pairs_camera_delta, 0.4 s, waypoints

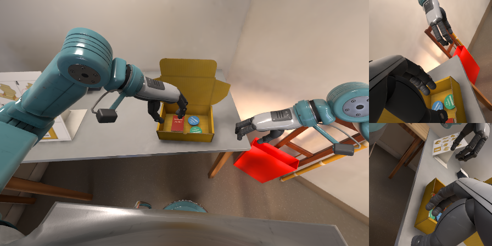R 211 49 419, -10 54 84, -97 -24 4, 49, tips 15 15 124, 21 79 125, 4 79 125. L -42 -18 383, 6 55 83, -94 32 -14, 39, tips 15 -20 124, 21 -74 125, 4 -74 125. Base. Head 4 55. Camera 552, 0 -57 -82

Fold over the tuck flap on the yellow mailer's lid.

R: position x=-43 y=-42 z=+65 rotation rx=+3.4 ry=-0.5 rz=-3.7 grip=-14 thumb thumb_x=+0 thumb_y=+6 thumb_z=+0 index index_x=+0 index_y=-9 index_z=+0 middle middle_x=+0 middle_y=-7 middle_z=+0 | L: position x=+2 y=-91 z=+2 rotation rx=+0.3 ry=-12.5 rz=-17.8 grip=-7 thumb thumb_x=+0 thumb_y=-3 thumb_z=+1 index index_x=+0 index_y=+3 index_z=+0 middle middle_x=+0 middle_y=+4 middle_z=+0 | base forward=+0 left=+0 turn_left=+0.0
